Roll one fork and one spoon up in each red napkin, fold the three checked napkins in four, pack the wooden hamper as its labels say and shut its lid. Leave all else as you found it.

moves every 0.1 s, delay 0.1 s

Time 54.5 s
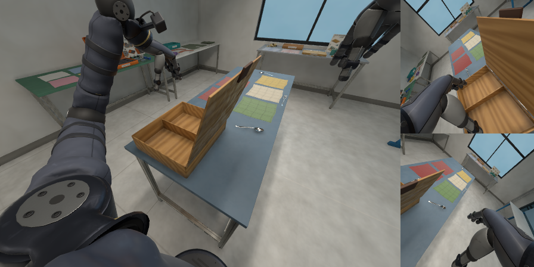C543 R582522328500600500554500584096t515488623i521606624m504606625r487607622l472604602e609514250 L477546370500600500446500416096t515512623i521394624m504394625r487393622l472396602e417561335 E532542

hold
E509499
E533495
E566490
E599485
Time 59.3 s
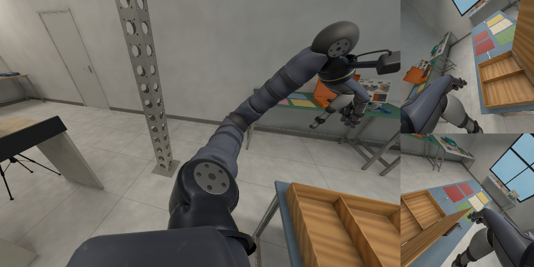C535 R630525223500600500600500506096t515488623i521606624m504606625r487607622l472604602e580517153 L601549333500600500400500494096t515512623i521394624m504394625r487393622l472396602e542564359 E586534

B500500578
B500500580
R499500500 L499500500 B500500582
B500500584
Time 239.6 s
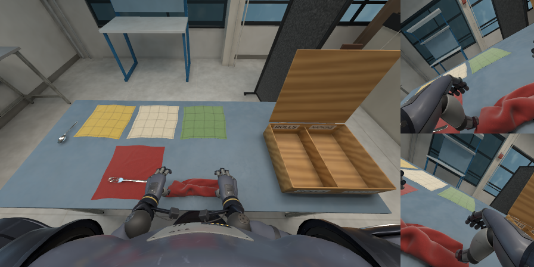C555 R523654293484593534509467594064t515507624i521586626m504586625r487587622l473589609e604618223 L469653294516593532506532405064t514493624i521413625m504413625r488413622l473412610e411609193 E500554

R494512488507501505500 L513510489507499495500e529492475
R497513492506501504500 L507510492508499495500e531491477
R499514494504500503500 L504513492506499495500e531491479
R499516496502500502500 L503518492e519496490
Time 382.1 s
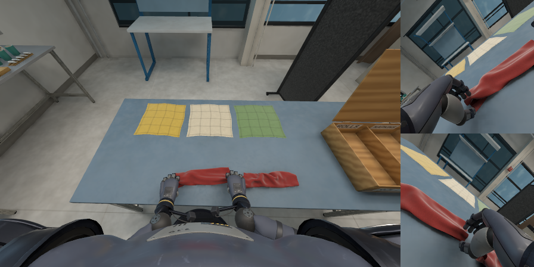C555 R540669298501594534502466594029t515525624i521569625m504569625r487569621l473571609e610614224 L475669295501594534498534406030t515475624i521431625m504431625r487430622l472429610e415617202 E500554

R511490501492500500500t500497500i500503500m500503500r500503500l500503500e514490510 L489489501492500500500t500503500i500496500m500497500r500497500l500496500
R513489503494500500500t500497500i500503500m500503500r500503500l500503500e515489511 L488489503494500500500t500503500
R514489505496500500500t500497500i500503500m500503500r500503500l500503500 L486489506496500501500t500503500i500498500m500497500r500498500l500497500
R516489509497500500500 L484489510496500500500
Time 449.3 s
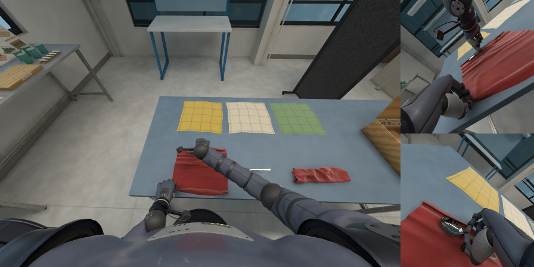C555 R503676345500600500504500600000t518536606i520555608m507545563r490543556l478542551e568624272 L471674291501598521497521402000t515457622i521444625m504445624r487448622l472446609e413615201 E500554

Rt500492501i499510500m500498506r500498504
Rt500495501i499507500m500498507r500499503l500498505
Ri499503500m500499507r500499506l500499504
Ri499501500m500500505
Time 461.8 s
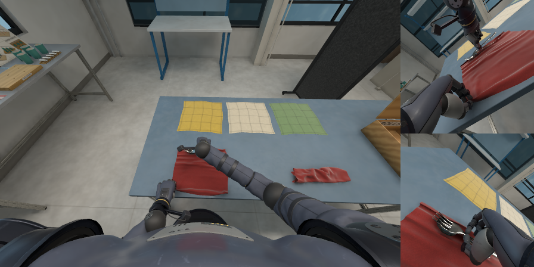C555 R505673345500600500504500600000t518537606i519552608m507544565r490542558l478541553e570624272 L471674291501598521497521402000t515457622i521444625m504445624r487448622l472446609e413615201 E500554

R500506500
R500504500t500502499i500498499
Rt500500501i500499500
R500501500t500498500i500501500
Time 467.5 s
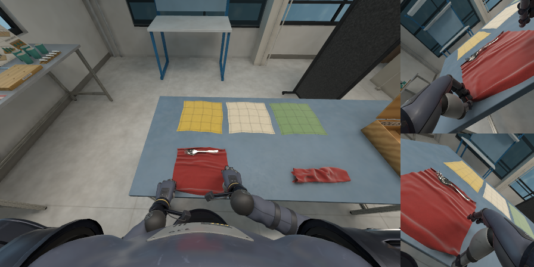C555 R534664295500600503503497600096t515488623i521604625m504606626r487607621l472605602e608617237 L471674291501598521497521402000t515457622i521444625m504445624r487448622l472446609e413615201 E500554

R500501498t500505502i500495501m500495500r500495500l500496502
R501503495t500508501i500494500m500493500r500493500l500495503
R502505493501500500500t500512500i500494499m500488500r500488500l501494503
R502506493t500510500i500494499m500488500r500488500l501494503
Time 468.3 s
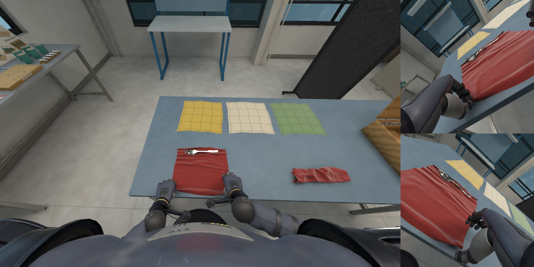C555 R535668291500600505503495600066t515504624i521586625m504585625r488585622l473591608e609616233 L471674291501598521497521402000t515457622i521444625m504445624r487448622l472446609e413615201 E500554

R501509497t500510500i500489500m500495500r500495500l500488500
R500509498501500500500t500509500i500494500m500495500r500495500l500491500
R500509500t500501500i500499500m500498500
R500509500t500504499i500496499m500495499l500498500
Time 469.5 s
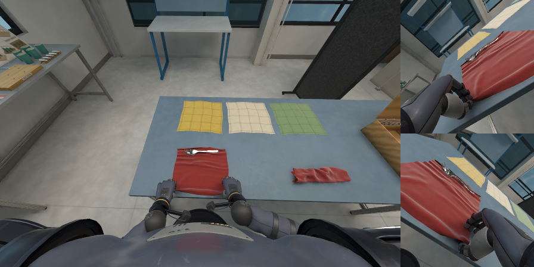C555 R535674290500600505502495600036t514521624i521572625m504572625r488573622l472574609e609616231 L471674291501598521497521402000t515457622i521444625m504445624r487448622l472446609e413615201 E500554

R501504502t501507499i500496499m500498500r500496500l500497500
Rt501510499i500495499m500498500
R501504503502500499500t501508499i500497500r500496500l500497500
R501503504t501508499i500497500m500498500r500496500l500496500
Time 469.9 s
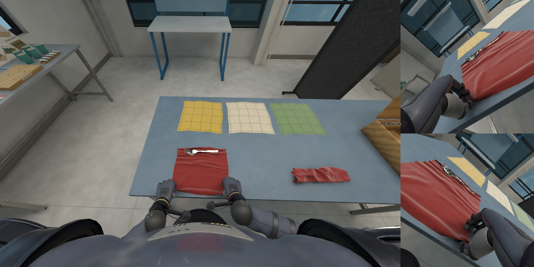C555 R535675290500600505502495600030t515524624i521567625m504570625r488569622l472571609e609616232 L471674291501598521497521402000t515457622i521444625m504445624r487448622l472446609e413615201 E500554

Rt501507499i500497500m500497500r500496500l500495500
R501503503502500500500i500497499m500497499r500497500
Rt500503500r500497500l500497500
Rt500503500i500498500m500498500r500497500l500497500
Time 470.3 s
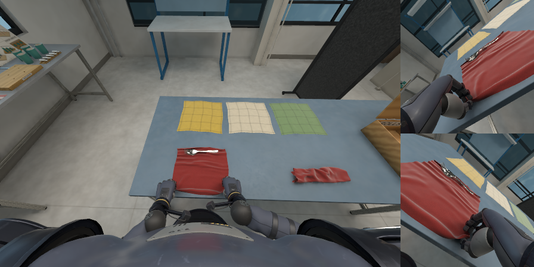C555 R535675291500600508502492600017t516532622i521563624m504566624r488564622l472566609e609616231 L471674291501598521497521402000t515457622i521444625m504445624r487448622l472446609e413615201 E500554

R500502502502501499500t500501500i500499500
Rt500503500i500498500m500498500r500498500
R501502502501500500500t500502500l500498500
R501502502t500503500i500498500m500498500r500498500
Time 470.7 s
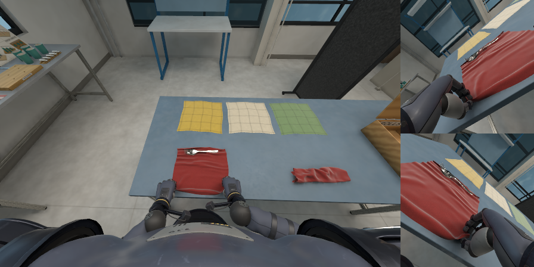C555 R535675292500600509503491600014t515534623i521561624m504564625r488561622l472563609e608617231 L471674291501598521497521402000t515457622i521444625m504445624r487448622l472446609e413615201 E500554

R501502503t500501500l500498500
Rt500503500i500498500m500498500r500498500
R501502502t500501500l500499500
R501502503t500503500i500498500m500498500l501499500
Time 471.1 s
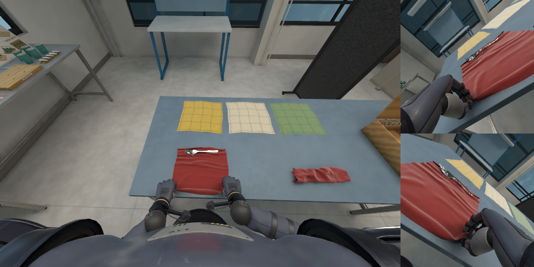C555 R535675292500600509503491600009t516537622i521559624m504562625r488559622l472561609e608616231 L471674291501598521497521402000t515457622i521444625m504445624r487448622l472446609e413615201 E500554

Rt500503500i500498500m500498500r500498500l501498500
Ri500498500
Rt500503500i500498500m500498500r500498500l500498500
Rt500503499i500497499r500498500l500498500
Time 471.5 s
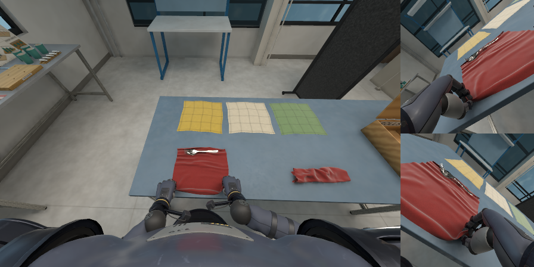C555 R535675293500600509503491600003t516540622i521557624m504560625r488557622l473559609e608616232 L471674291501598521497521402000t515457622i521444625m504445624r487448622l472446609e413615201 E500554

R500501501t500503499m500498499r500498500l500498500
Rm500498500r500498500l500498500
Rm500498500
Ri500498500
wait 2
R501495501t500503500m500499500r500499500l500499500e503499505 L500494501498500500500
R501489502t500505499i500496499m500498499e504498506 L500488503496500500500
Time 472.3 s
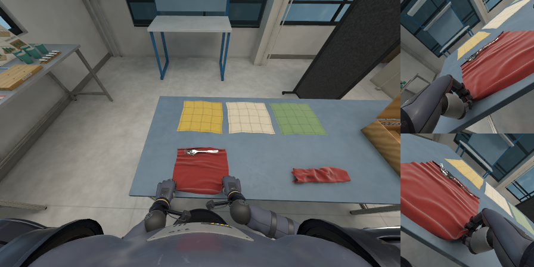C555 R535675293500600510503490600000t516541622i521555624m504557625r488554622l473556609e608617232 L471674291501598521497521402000t515457622i521444625m504445624r487448622l472446609e413615201 E500554

R500485503t500506498r500499500l500499500 L500484505495500500500
R500484504t500506498i500495499m500497500r500499500l500499500 L500483506494500500500
R500483505499500500500m500498500r500499500 L500483507494500501500
R500482506i500494498m500498499r500499500l500499500 L500484509494500501500
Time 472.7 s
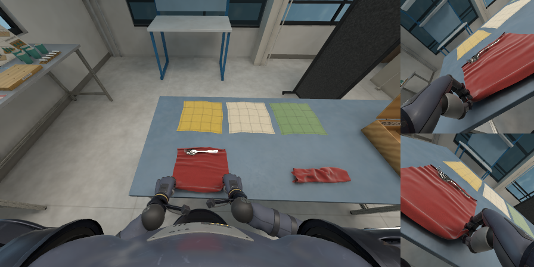C555 R535669294500600509503491600000t516542622i521555625m504556624r488553622l472555609e609616233 L471667292501599514497514401000t515457622i521444625m504445624r487448622l472446609e412617205 E500554

R500483508498500500500t501507498m500497499r500498500l500498500 L500484511494500500500
R500483510497500500500 L500484513495500500500
R500483514496500500500r500499500 L500484517495500500500
R500483517495500500500t501508497i499494498 L500485521495500500500
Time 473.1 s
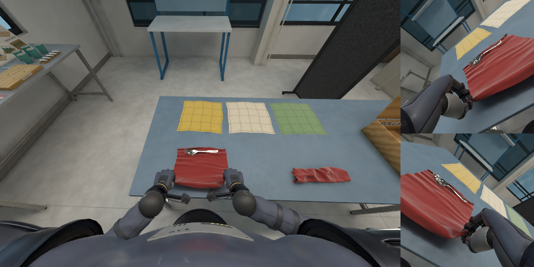C555 R535662297500600507503493600000t516542623i521555625m504555625r488551622l472553609e609616237 L471660296500600506497506400000t515457622i521444625m504445624r487448622l472446609e413620212 E500554

R500483520494500500500 L501485524495500500500e507511533
R500483522494500500500 L501486525495500500500e508510535
R501486524494500500500 L500488526495500500500
R501488525494500500500 L500490527495500500500
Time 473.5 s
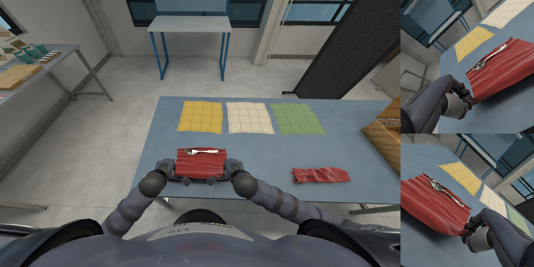C555 R535655305500600499503501600000t516542623i521555625m504555625r488551622l472552609e607617245 L472654306500600498497498400000t515457622i521444625m504445624r487448622l472446609e417625225 E500554

R501490526494500500500e493499527 L501491527495500500500
R500493526495500500500e493498526 L501492528495500500500
R501494528495500500500 L502494529494500500500
R502494529495500500500 L502495530495500500500
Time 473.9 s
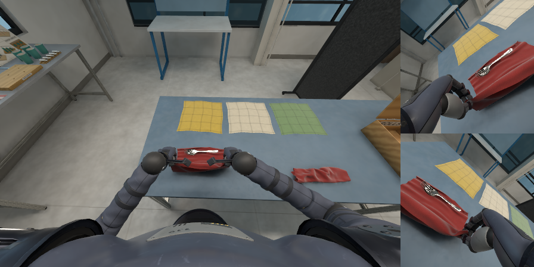C555 R536650316500599490503510599000t516542623i521555625m504555625r488551622l472552609e604617257 L472650317500600490497490400000t516457622i521444625m504445624r487448622l472446609e422628240 E500554

R502495530495500500500 L502495530495500500500
R502496529495500500500 L503495530495500500500
R502497530494500500500 L503496531495500500500
R502498530494500501500 L502498531495500501500
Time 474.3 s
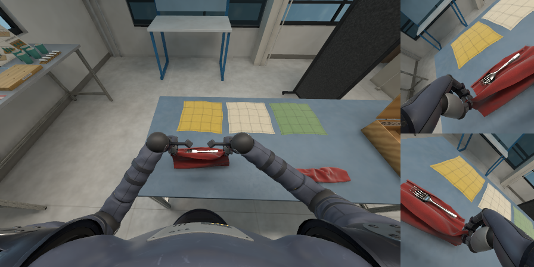C555 R537648327500599483503517599000t516542623i521555625m504555625r488551622l472552609e600615266 L473649328500599483497483401000t516457622i521444625m504445624r487448622l472446609e428628255 E500554

R501499529495500501500 L501499530495500500500
R501501528496500500500 L501500529495500500500
R500504527496500500500 L501503528496500500500e502488529
R500506527497500500500 L500506528497500500500e496486529
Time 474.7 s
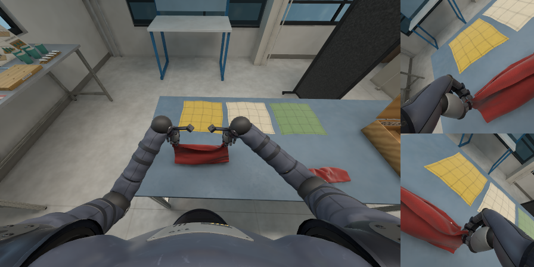C555 R537648340499596474502526596000t516542623i521555625m504555625r488551622l472552609e595613276 L474648343499597474497474403000t516457622i521444625m504445624r487448622l472446609e433625269 E500554

R500509527497500500500 L499508528497500500500e499486526
R501510526496500500500 L500510527496499500500e501486525
R501511524496500500500 L501511525496500500500e501485524
R501512523497500500500 L500511524497500500500e503486522
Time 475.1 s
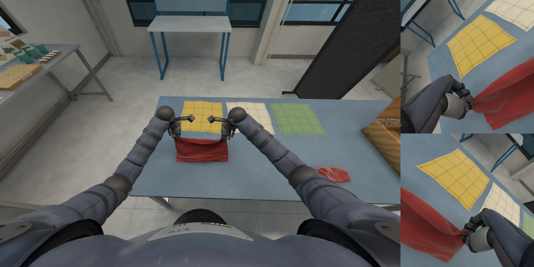C555 R538651350499595469502531595000t516542623i521555625m504555625r488551622l472552609e590611283 L474651353499595469497469405000t516457622i521444625m504445624r487448622l472446609e433619281 E500554

R500511522497500500500 L501511523497500500500e504485521
R500511521497500500500 L501512522497500500500e503484521
R500511520 L500511521498500500500e505486518
R500511518499501500500 L500511519498500500500
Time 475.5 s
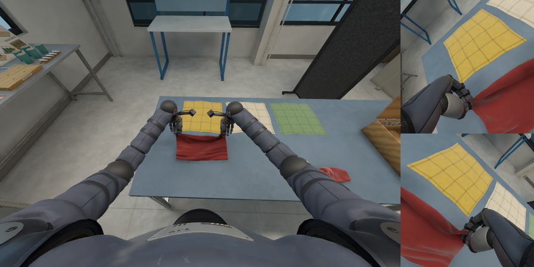C555 R538656361499593462502538593000t516542623i521555625m504555625r488551622l472552609e583608290 L475656364499593463497463407000t516457622i521444625m504445624r487448622l472446609e434612291 E500554

R500510517499501500500 L500511517
R501511516498500500500 L500511516499499500500
R500511514 L500511515499500500500
R500511513499500500500 L500511514499500500500
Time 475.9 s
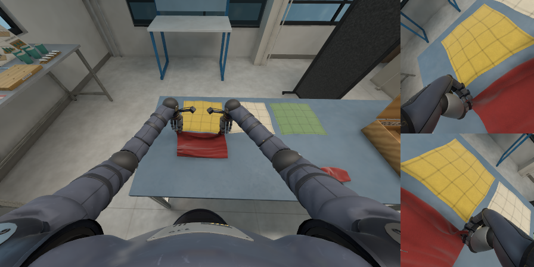C555 R538661369499591460502540591000t516542623i521555625m504555625r488551622l472552609e577605295 L475661372499592460498460408000t515457622i521444625m504445624r487448622l472446609e439607297 E500554

R501510512 L501511512499500500500
R500508510499500500500 L501509510499500500500
R500505505 L500505506
hold
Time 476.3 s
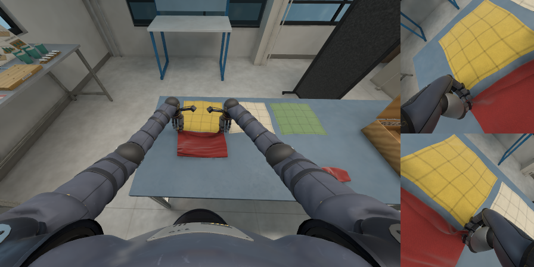C555 R538666374499591458502542591000t516542623i521555625m504555625r488551622l472552609e572602299 L475666377499591458497458409000t516457622i521444625m504445624r487448622l472446609e445602302 E500554

hold
hold
hold
hold
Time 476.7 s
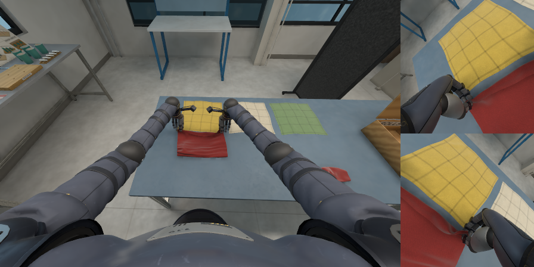C555 R538666374499591458502542591000t516542623i521555625m504555625r488551622l472552609e571602300 L475666378499591458497458409000t515457622i521444625m504445624r487448622l472446609e445602302 E500554

hold
hold
hold
hold
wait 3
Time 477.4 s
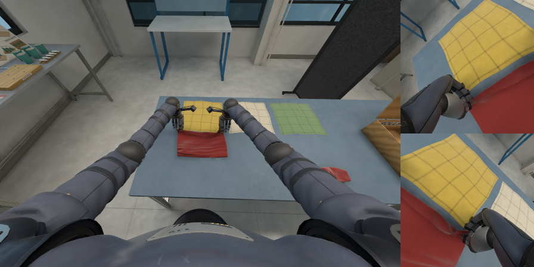C555 R538666374499591458502542591000t516542623i521555625m504555625r488551622l472552609e571602300 L475666378499591458497458409000t515457622i521444625m504445624r487448622l472446609e445602302 E500554

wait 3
R500500502 L501500502
R500501504 L501501504
R500501506 L500501505
R500502506 L500502506
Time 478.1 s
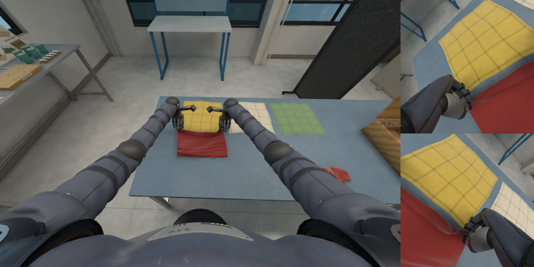C555 R538666375499591458502542591000t516542623i521555625m504555625r488551622l472552609e571601300 L475666379499591458497458409000t515457622i521444625m504445624r487448622l472446609e446601303 E500554

R500502507 L500502507
R500502507 L500502507
R500502507 L500502507
R500502506 L500501507
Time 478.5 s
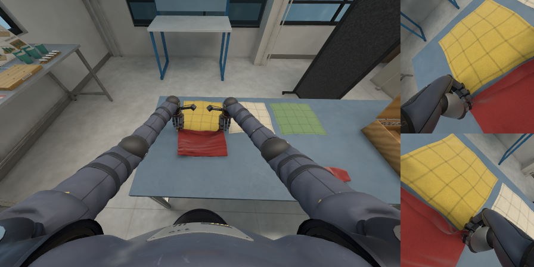C555 R539667378499591458502542591000t516542623i521555625m504555625r488551622l472552609e568599303 L475667381499591458497458409000t515457622i521444625m504445624r487448622l472446609e449597305 E500554

R500501506 L500502506
R500501505 L501501505
hold
hold
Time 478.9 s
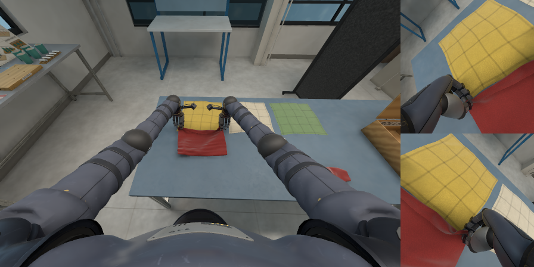C555 R539668380499591458502542591000t516542623i521555625m504555625r488551622l472552609e564596305 L475668384499591458497458409000t515457622i521444625m504445624r487448622l472446609e453592308 E500554

R500500500
hold
hold
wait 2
L500500500
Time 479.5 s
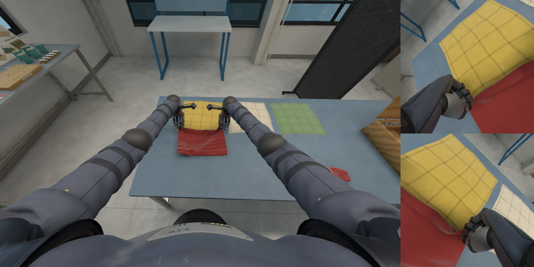C555 R538668381499591458502542591000t516542623i521555625m504555625r488551622l472552609e564596305 L475668384499591458497458409000t515457622i521444625m504445624r487448622l472446609e453592308 E500554

L500500501
hold
hold
hold
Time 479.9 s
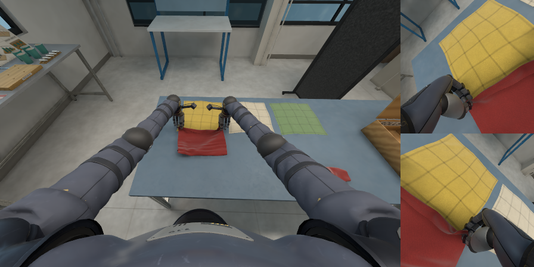C555 R538668381499591458502542591000t516542623i521555625m504555625r488551622l472552609e564596305 L475668384499591458497458409000t515457622i521444625m504445624r487448622l472446609e453591309 E500554

R500502500502500500500 L500502499502500500500
R500505499504500500500 L500505497504500500500
R500507499506500500500 L499508496505500500500
R500507498506500500500 L499507496506500500500
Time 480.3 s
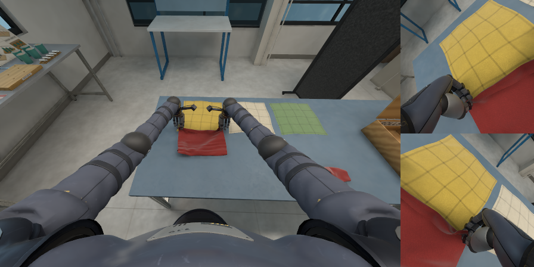C555 R538670381499592461502539592000t516542623i521555625m504555625r488551622l472552609e565598304 L475670384498592461497461408000t515457622i521444625m504445624r487448622l472446609e451595307 E500554

R500507499506500500500 L500507496506500499500
R500506499505500500500 L500506497505500500500
R500503500504500500500t500503499i500496499m500500499r500502500l500503500 L500503499504500500500t500498499i500503499m500499500r500498500l500498500
R500500501504500500500t500496501i500501500m500503500r500507500l500506500 L500500500504500500500t500505501i500498500m500496501r500493500l500494500
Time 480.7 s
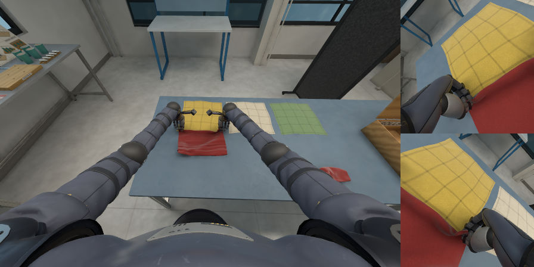C555 R538672381499595469502531595000t516542623i521555625m504555625r488551622l472553609e568602300 L475672383499595469497469405000t515457622i521444625m504445624r487448622l472446609e447602302 E500554

R500499501504500500500t500484502i500512500m500513501r500517501l500516500 L500500501504500500500t500517502i500488501m500488501r500483500l500488500
R500499500504500500500t500491502i500506500m500505501r500508500l501506500 L500498501504500500500t500511502i500494500m500495500r500492500l501493500
R500493500504500500500t500487500i500511500m500510500r500509500l499511500 L500493500504500500500t500514501i500489500m500490500r500490500l501490500
R500487499504500500500t500497500i500503500m500502500r500503499l500504500 L500487499504500500500t500504500i500497500m500497500r500498500l500495500
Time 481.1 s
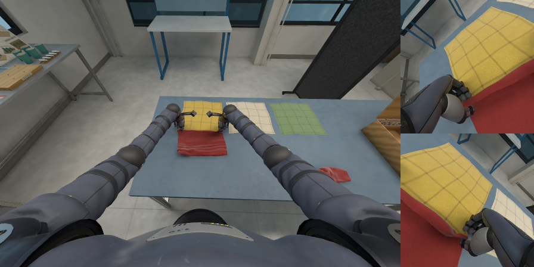C555 R538672381499597475502525597017t515531625i521563625m504563625r488563622l473564609e571604298 L475672384499597475497475403019t515470624i521436625m504436625r487435622l473436609e445605299 E500554

R500484498506500500500t500491500i500509500m500509500r500509500l500510500e515503494 L500484498505500499500t500508500i500492500m500492500r500492500l500490500
R500484497506500500500t500497500i500503500m500503500r500504500l501504500 L500484497506500499500t500503500i500497500m500497500r500497500l500495500
R501486494505500500500t500493500i500506500m500506500r500507500l500507500 L500487493506499500500t500506500i500494500m500494500r500494500l500493500
R500489489504500500500t500497500i500503500m500503500r500503500l500503500 L501488489505500500500m500497500l500497500
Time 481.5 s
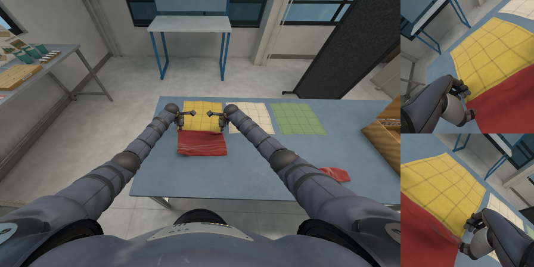C555 R538665381499599483502517598032t515524624i521571625m504571625r488571622l472573610e576606295 L475665383500599483497483402033t515477624i521429625m504429625r487429622l473426609e440608296 E500554

R500490482504500500500t500495500i500505500m500505500r500505500l500505500 L501490482504500500500t500505500i500496500m500496500r500496500l500496500
R501490475504500500500 L502491475503500500500t500504500i500497500m500497500r500496500l500497500
R501492469504500500500t500496500i500503500m500503500r500504500l500503500 L502493469503500500500i500497500m500497500l500497500e481515476
R500494467504500500500t500496500i500503500m500503500r500503500l500503499 L502494467504500500500t500503500i500497500m500497500r500497500l500497500e481514475
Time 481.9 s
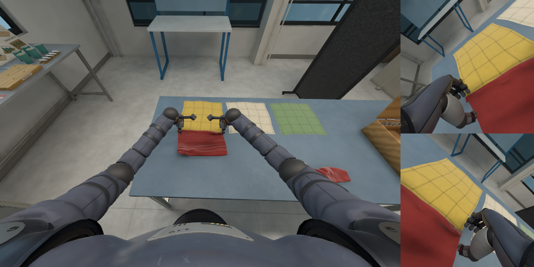C555 R539661372500599489502511599043t515518624i521576625m504576625r487576622l472578610e584610288 L476661374500599489497489401044t515483624i521424625m504424625r487423622l472421610e434614288 E500554

R500497469504500500500r500503500 L501497468504500500500
R499499472504500500500t500497500i500503500m500503500r500503500l500503500 L500499471504500500500t500503500i500498500m500498500r500497500l500497500
R500501474503500500500 L499501473503500500500i500498500
R500502475503500500500t500497500i500503500m500502500r500502500l500502500 L500501475503500500500t500503500i500497500m500498500r500498500l500498500
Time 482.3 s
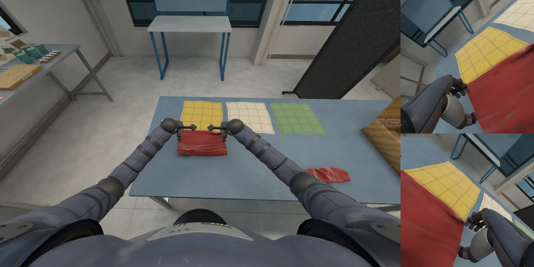C555 R538660360500600496502504600050t515514624i521579625m504579625r487580622l472582609e591614278 L476660362500600496498496400050t515486624i521421625m504421625r487420622l472418610e427620277 E500554

R499502476503500500500t500498500e511503483 L499502476503500500500i500498500m500498500
R499503476503500500500t500498500i500502500m500502500r500502500l500502500 L500503476503500500500t500502500i500498500m500498500r500498500l500498500
R500503478502500500500 L499503478502500500500m500498500
R500504480502500500500t500498500i500501500m500502500r500502500l501502500 L500504480502500500500t500501500i500498500
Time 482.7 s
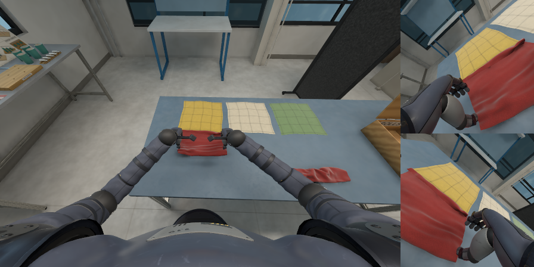C555 R538661350500600501503499600054t515512624i521582625m504581625r487582622l472584609e596616269 L476661351500600500498500400055t515488624i521418625m504419625r487418622l472415610e422623267 E500554

R499504483502500500500 L500504483502501500500t500501500i500499500
R500505486502500500500t500499500 L500505486502501500500
R500503492 L500503492
L500501497
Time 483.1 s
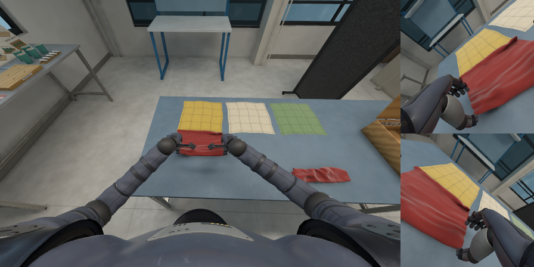C555 R538663343500600504503496600057t515511624i521582625m504583625r487583622l473586609e598618263 L475663345500600504497504400056t515489624i521417625m504418625r487417622l472415610e420624260 E500554

hold
hold
R500503500 L500504500
R500507499l500499500 L500507500
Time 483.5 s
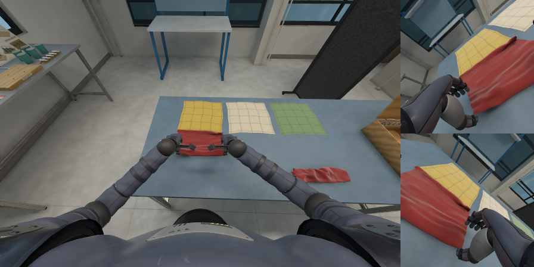C555 R538663343500600504503496600057t515511624i521582625m504583625r487583622l473586609e598618262 L475663344500600504497504400056t515489624i521417625m504418625r487417622l472415610e419625259 E500554

R500511499 L501510500
R500513500 L501512501
R500514500 L501514501
R500513500 L500514500
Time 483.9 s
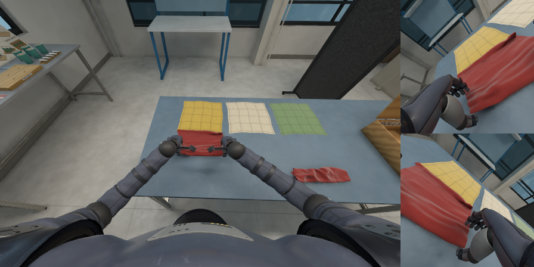C555 R538668343500600504503496600057t515511624i521582625m504583625r487583622l473585609e598619261 L475668345500600503497503400056t515489624i521417625m504418625r487417622l472415610e420625259 E500554

R501513499 L500513500
R500513499 L500512500
R500512500 L500511500
R500509500 L500509500
